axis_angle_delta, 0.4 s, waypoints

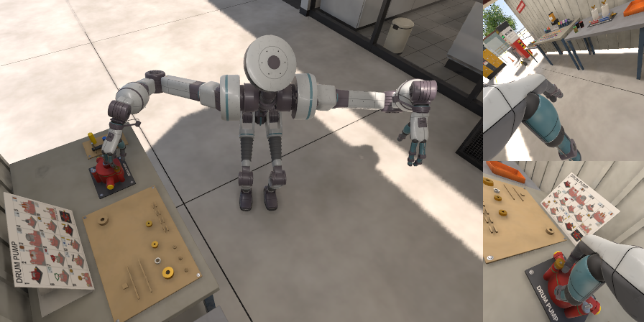R 399 -739 97, 4 -2 -100, 88 -48 5, 19, tips 22 31 153, 22 87 155, 9 55 93. L 507 567 260, 0 0 -100, -100 0 0, 119, tips 21 14 152, 30 -130 154, 6 -130 154. Base. Camera 1401 -157 1230, -66 1 -75, 2 100 0

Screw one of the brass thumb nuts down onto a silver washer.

right position: 0.3 2.7 0.1; rotation: -0.05 0.40 0.92 1.0; gripper: 1.6; thumb: 0.0 -0.1 -0.1; index: 0.1 -0.5 -0.1; middle: 0.0 0.0 0.0
left position: 0.0 0.1 -0.1
base: 0.0 0.0 0.0
